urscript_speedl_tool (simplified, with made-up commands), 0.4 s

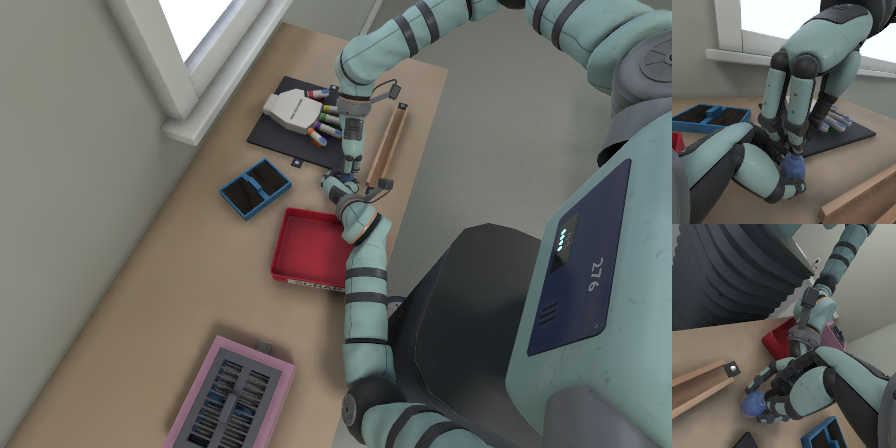R 59 639 442, -5 100 2, -8 1 -100, 9, tips 12 26 105, 20 47 106, 5 48 105. L 53 690 442, 32 63 71, 91 -1 -41, 25, tips 13 -18 105, 19 -56 106, 3 -56 106. Base. Camera 1513, 4 90 43, 100 -5 0

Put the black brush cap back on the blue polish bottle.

right: speedl(in_tool([-0.004, -0.008, 0.000, 0.00, 0.00, 0.00]), a=5)
right: rq_move(255)
right: set_thumb([0.000, 0.000, 0.000])
right: set_index([0.000, 0.000, 0.000])
right: set_middle([0.000, 0.000, 0.000])
left: speedl(in_tool([0.000, 0.000, 0.000, 0.00, 0.00, 0.00]), a=5)
left: rq_move(221)
left: set_thumb([0.000, 0.000, 0.000])
left: set_index([0.000, 0.000, 0.000])
left: set_middle([0.000, 0.000, 0.000])
set_base([0.000, 0.000, 0.000])
